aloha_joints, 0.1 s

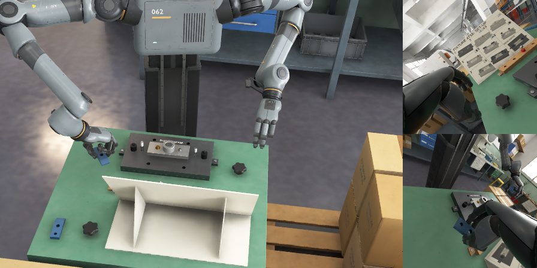R joints 31 91 -59 124 117 -58 -90, 344 -268 98, 0 0 -100, -41 91 0, 23, tips 17 31 123, 26 71 125, 6 71 124, -14 42 56. L joints -52 59 -11 139 -18 -17 55, 350 253 133, 32 -10 -94, -90 29 -34, 58, tips 16 -9 124, 27 -84 125, 6 -84 124, -13 -41 67. Torso joints 756. Base. Camera 1655 -152 1350, -74 12 -67, 12 99 5
[-0.911, 1.035, -0.185, 2.424, -0.317, -0.298, 0.965, 0.61, 0.016, -0.009, 0.124, 0.027, -0.084, 0.125, 0.006, -0.084, 0.124, -0.013, -0.041, 0.067, 0.544, 1.585, -1.025, 2.165, 2.048, -1.010, -1.578, 0.24, 0.017, 0.031, 0.123, 0.026, 0.071, 0.125, 0.006, 0.071, 0.124, -0.014, 0.042, 0.056, 0.756, 0.000, 0.000, 0.000]

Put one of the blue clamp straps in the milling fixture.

[-0.912, 1.034, -0.185, 2.424, -0.317, -0.297, 0.965, 0.61, 0.017, -0.009, 0.124, 0.027, -0.084, 0.125, 0.006, -0.084, 0.124, -0.013, -0.041, 0.067, 0.570, 1.535, -1.037, 2.227, 1.974, -1.083, -1.584, 0.09, 0.018, 0.043, 0.119, 0.025, 0.065, 0.123, 0.006, 0.064, 0.122, -0.013, 0.042, 0.056, 0.756, 0.000, 0.000, 0.000]
